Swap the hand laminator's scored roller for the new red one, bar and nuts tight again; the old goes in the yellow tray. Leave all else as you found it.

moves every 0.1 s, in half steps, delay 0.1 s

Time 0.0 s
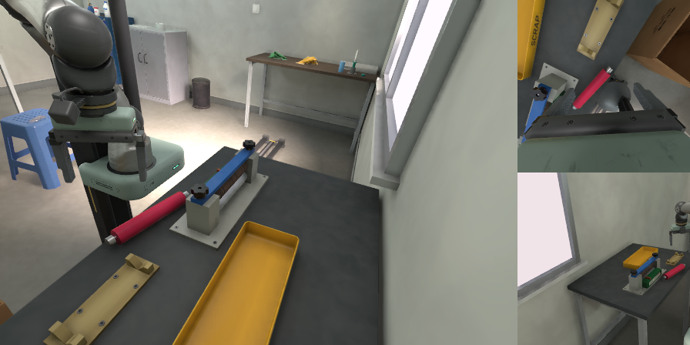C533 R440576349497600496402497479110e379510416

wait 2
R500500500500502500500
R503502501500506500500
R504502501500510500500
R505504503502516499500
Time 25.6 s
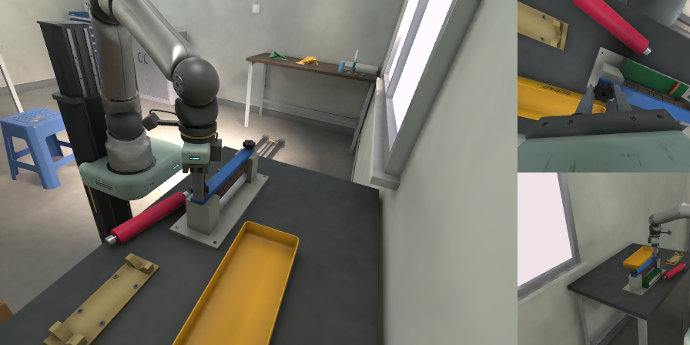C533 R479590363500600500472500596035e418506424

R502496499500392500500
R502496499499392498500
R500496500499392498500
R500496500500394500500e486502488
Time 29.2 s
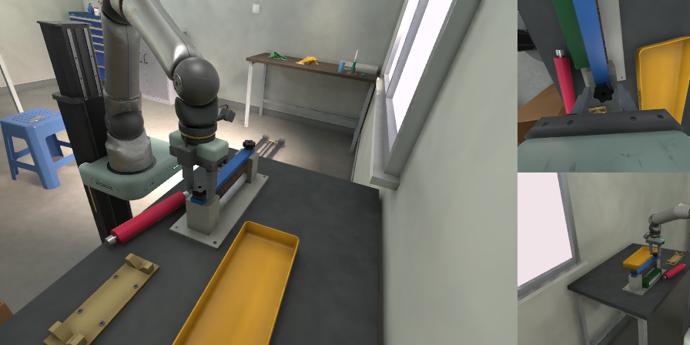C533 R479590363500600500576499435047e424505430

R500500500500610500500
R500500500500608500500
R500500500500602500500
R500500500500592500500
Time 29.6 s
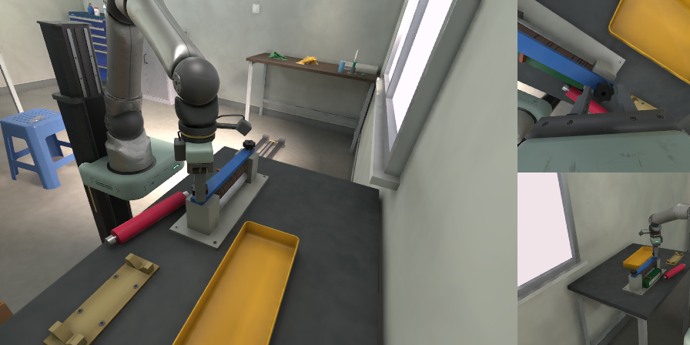C533 R479590362500600500514500401047e426506431

R500500500500566500500
R500500500500530500500
hold
hold
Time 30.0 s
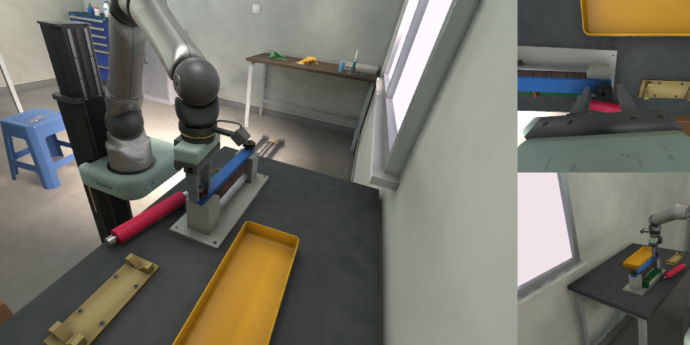C533 R479590362500600500474500403047e427506432

R500500500500500500460
R500500500500500500460
R500500500500500500465
hold
R500500500500478500500
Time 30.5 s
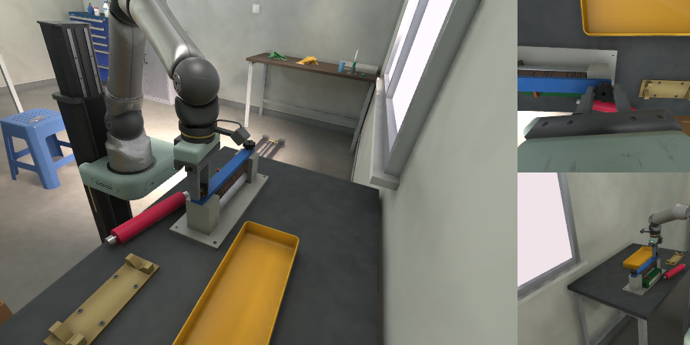C533 R479590363500600500474500403035e427506432

R500500500500442500500
R500500500500414500500
R500500500500398500500
R500500500500394500500
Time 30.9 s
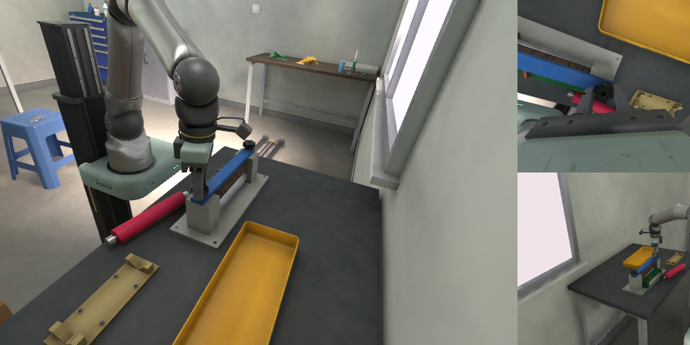C533 R479590363500600500513500401035e426506432

R500500500500392500500e486500488
R500500500500392500500
R500500500500392500500
R500498500500392500500
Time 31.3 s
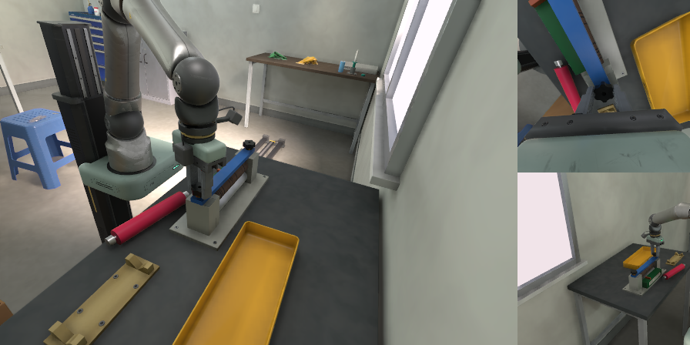C533 R479590363500600500587500450035e423505429

R500498500500392500500
R500498500500392500500
R500498500500392500500
R500498500500392500500
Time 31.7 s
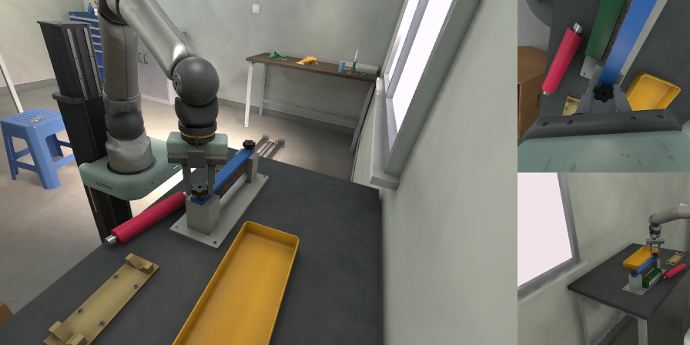C533 R479590363500600500598500521035e422505428

R500498500500392500500
R500498500500392500500
R500498500498394501500
R500498500498392501500
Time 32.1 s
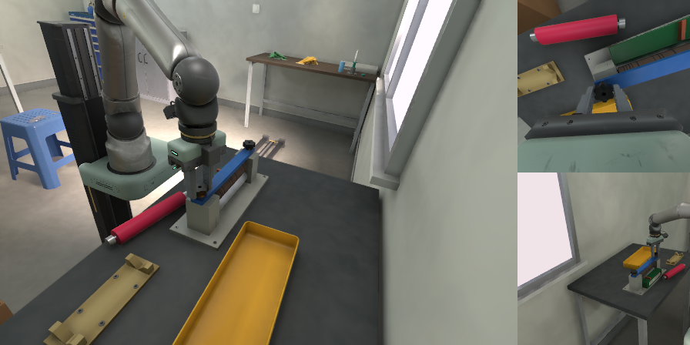C533 R479590363500600500551500586035e420506426

R500498500500392500500
R500496500500392500500
R500496500498392501500
R500496500500392500500e486500488
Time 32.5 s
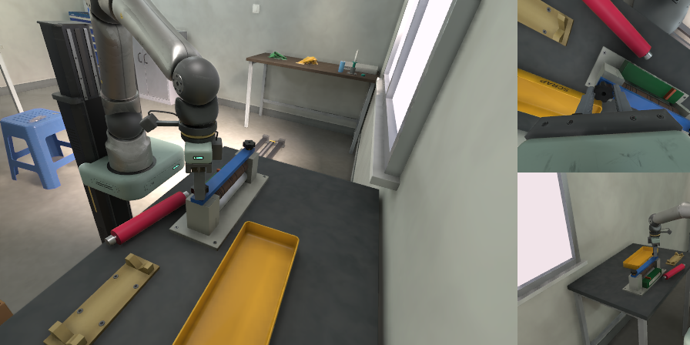C533 R479589363500600500472500596035e419506425

R500496500500392500500
R500496500500392500500
R500496500500392500500
R500496500500396500500
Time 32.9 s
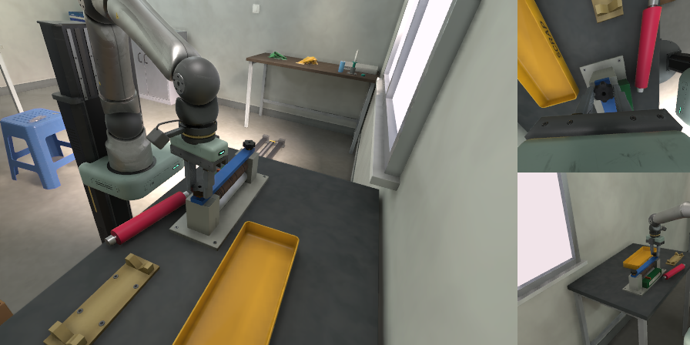C533 R479589363500600500406500535035e416506422

R500496500500404500500
R500496500500428500500
R500496500500466500500
hold
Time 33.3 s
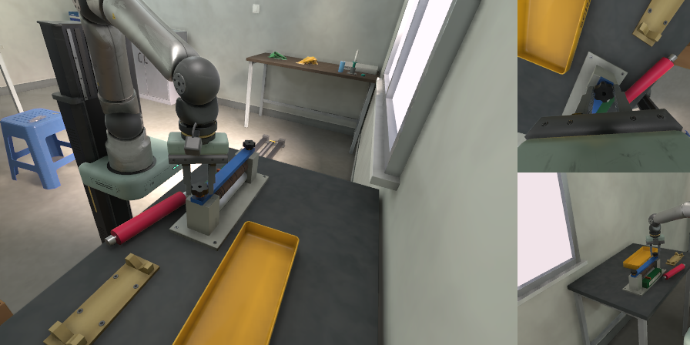C533 R479589363500600500403500474035e414506421

hold
R500496500500500500512
hold
R500498500500506500500
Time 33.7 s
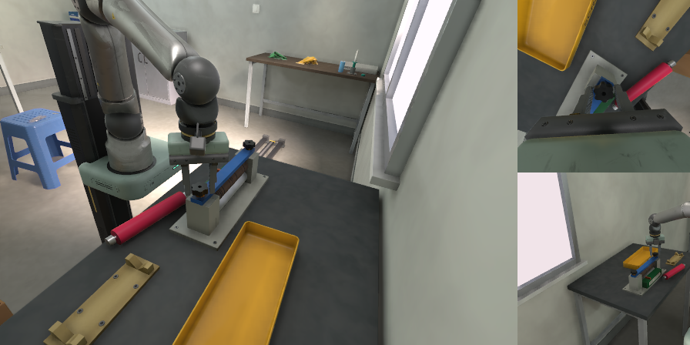C533 R479589362500600500404500473047e414506421

R500502500500536500500
R500502500500568500500
R500502500500590500500
R500500500500604500500
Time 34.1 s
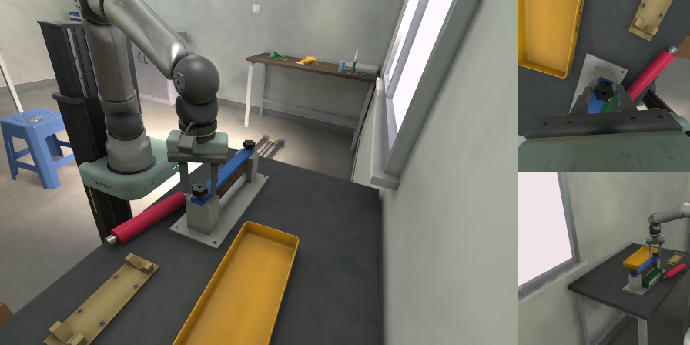C533 R479589362500600500400500500047e415506422

R500500500500608500500
R500502500500608500500
R500502500500610500500
R500500500500610500500
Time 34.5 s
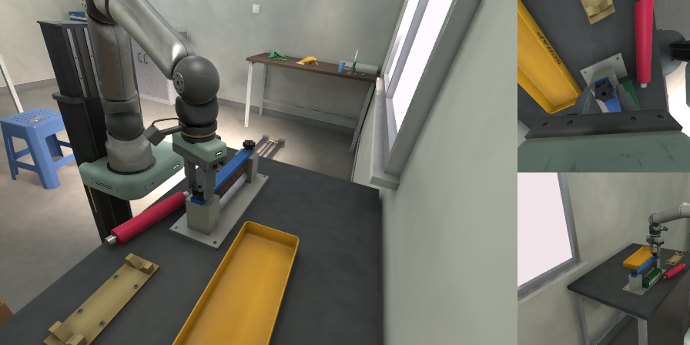C533 R479589362500600500431500572047e417506424

R500500500500610500500
R500500500500610500500
R500502500500608500500
R500502500500608500500e503500503
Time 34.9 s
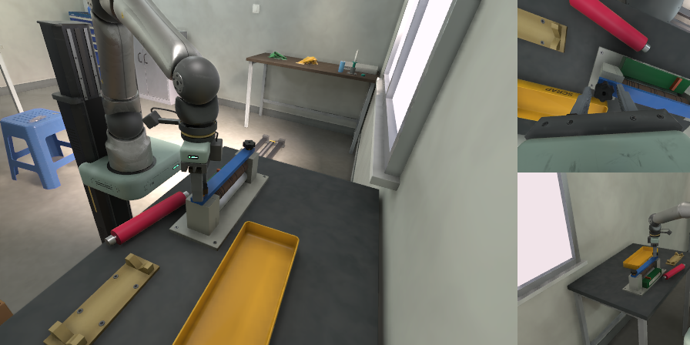C533 R479589362500600500518500598047e420505426

R500500500500610500500
R498500501500610500500
R501500502500608500500
R500500500500610500500
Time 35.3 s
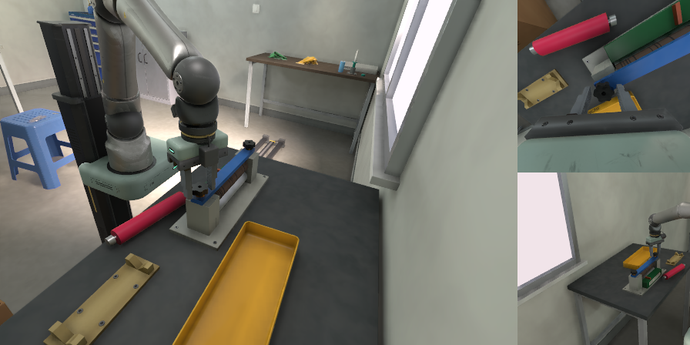C533 R479589363500600500585500552047e422505428

R500500500500610500500
R500500500500610500500
R499500498499608498500
R500500500499608498500
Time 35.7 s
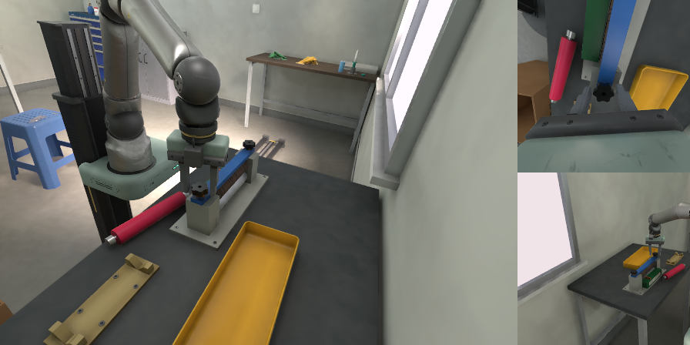C533 R479589363500600500598500481047e423505429

R500500500500610500500
R500500500500610500500
R500500500500608500500
R500500500500606500500
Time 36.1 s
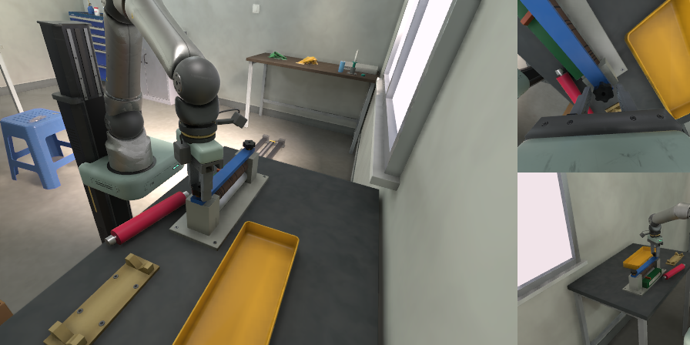C533 R479589362500600500543500410047e426505431

R500500500500598500500
R500500500500582500500
R500500500500548500500
hold
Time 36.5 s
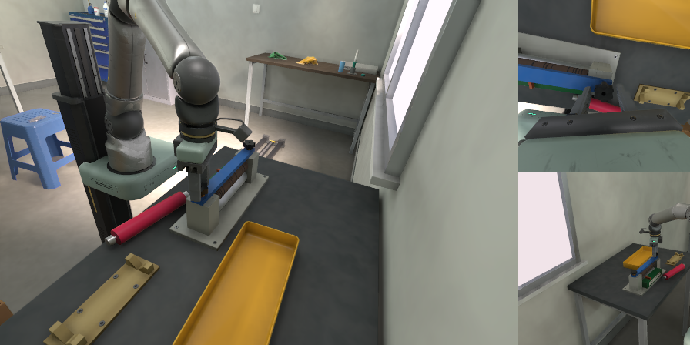C533 R479589362500600500477500403047e428506432

hold
R500500500500500500460
R500500500500500500460
R500500500500500500465
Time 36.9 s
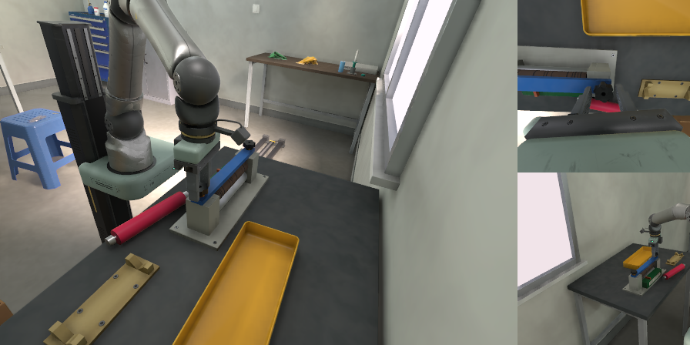C533 R479589363500600500474500403035e428506432

hold
R500500500500492500500
R500500500500460500500
R500500500500426500500e487500492
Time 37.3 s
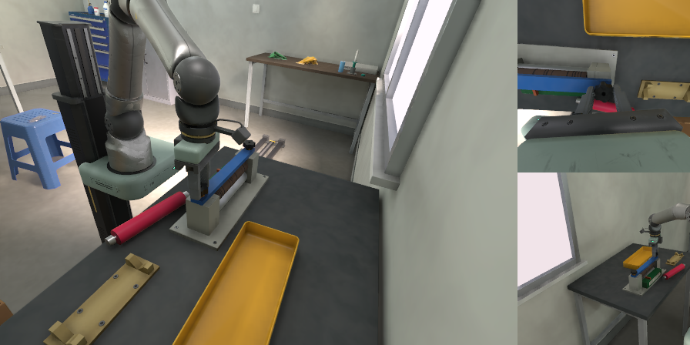C533 R479589363500600500487500401035e427506432

R500500500500408500500
R500500500500400500500
R500500500500398500500
R500498500500398500500
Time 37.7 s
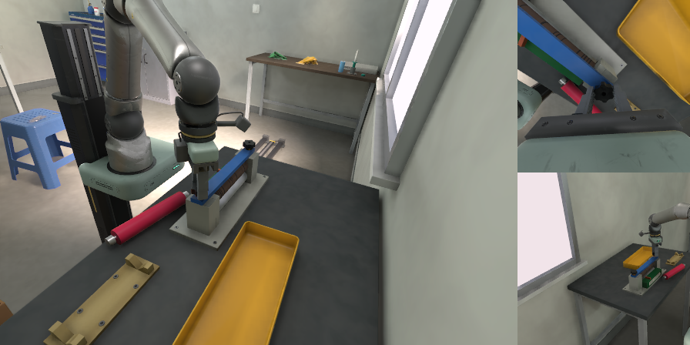C533 R479589363500600500558500418035e425506430

R500498500500398500500
R500498500500398500500
R500498500500398500500
R500498500500396500500
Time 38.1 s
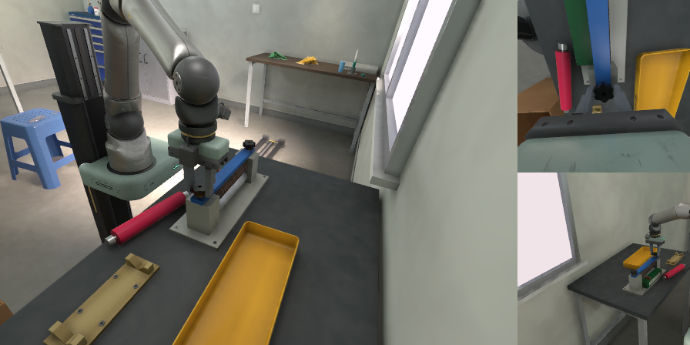C533 R479589363500600500598500483035e423506429

R500498500500396500500
R500498500500398500500
R500498500500398500500
R500498500500398500500
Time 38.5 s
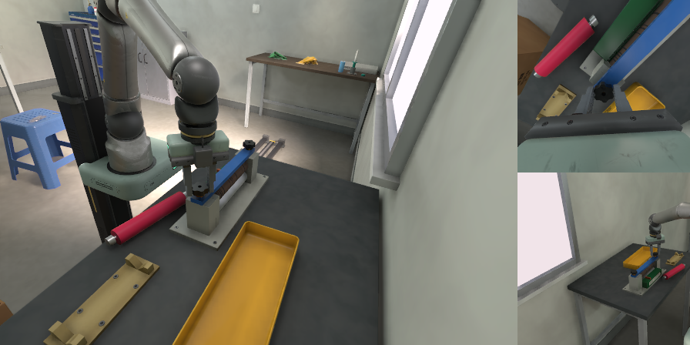C533 R479589363500600500582500558035e421506428

R500498500500398500500
R500498500500396500500
R500498500500396500500
R500496500500398500500e488500487
